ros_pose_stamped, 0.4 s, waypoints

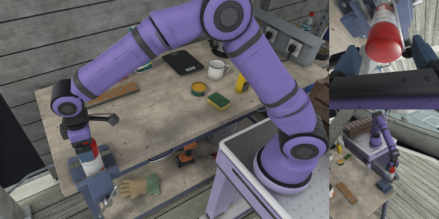R 820 -370 1139, 0 0 -100, 17 99 0, 94. Camera 831 146 1737, -35 -62 -70, -87 49 0
pose: {position: {x: 0.8204, y: -0.3700, z: 1.1386}, orientation: {x: 0.085, y: 0.996, z: -0.002, w: 0.001}}
gripper: {position: 0.0940}

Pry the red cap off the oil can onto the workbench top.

pose: {position: {x: 0.8207, y: -0.3709, z: 1.1110}, orientation: {x: 0.085, y: 0.996, z: -0.003, w: 0.002}}
